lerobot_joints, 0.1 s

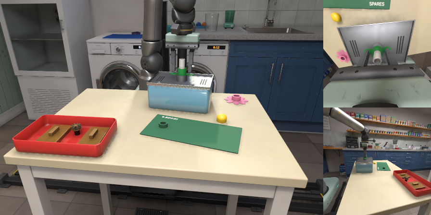R joints -62 2 -37 108 1 70 32, 400 177 138, 0 0 -100, -13 -99 0, 48. Torso joints 320. Camera 1230 224 360, -90 -13 -41, -14 99 -1
{"j1.pos": -62.1, "j2.pos": 2.3, "j3.pos": -36.9, "j4.pos": 108.0, "j5.pos": 1.4, "j6.pos": 70.1, "j7.pos": 32.1, "grip.pos": 43, "t1.pos": 319.9}

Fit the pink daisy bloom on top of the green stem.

{"j1.pos": -62.1, "j2.pos": 1.8, "j3.pos": -36.7, "j4.pos": 106.7, "j5.pos": 1.1, "j6.pos": 71.8, "j7.pos": 32.4, "grip.pos": 43, "t1.pos": 320.0}
